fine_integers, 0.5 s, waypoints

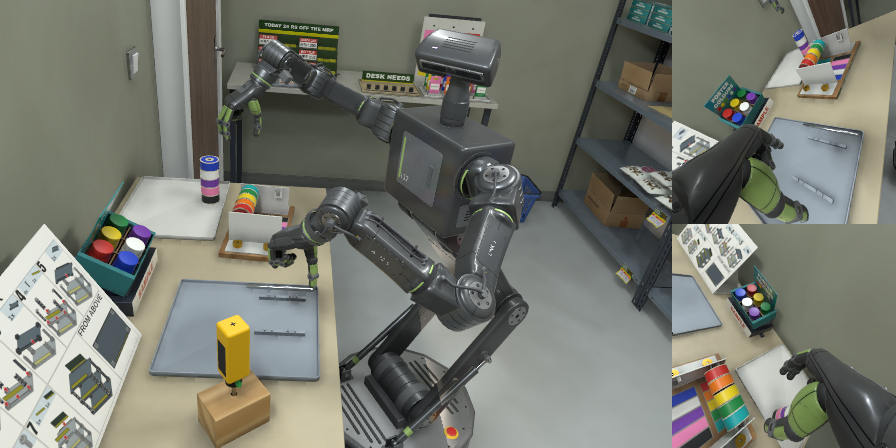R 448 -328 1123, -1 1 -100, 100 0 -1, 64, tips 15 7 125, 23 86 126, 7 86 125, -10 41 65, -22 39 59. L 506 157 1008, 0 -1 -100, -43 90 -1, 60, tips 15 5 124, 16 -96 127, 6 -44 74, -10 -40 66, -21 -39 59. Base. Camera 899 968 1652, -44 -74 -50, -88 46 9
44819,-32828,112272,-22136,-22096,-38,6410,1478,714,12454,2333,8623,12556,666,8626,12545,-978,4065,6546,-2174,3911,5915,50606,15664,100812,-6997,30605,-111,5982,1523,495,12424,1551,-9621,12660,613,-4352,7405,-963,-4034,6582,-2144,-3919,5940,0,0,0

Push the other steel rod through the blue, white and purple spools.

44819,-32759,112276,-22134,-22097,-34,6433,1452,712,12458,2333,8618,12558,658,8727,12542,-979,4066,6561,-2156,3912,5920,53169,9797,96812,-1030,31378,-35,6081,1526,557,12411,1551,-9974,12549,613,-4359,7444,-970,-4024,6643,-2149,-3909,5995,8,2,-2
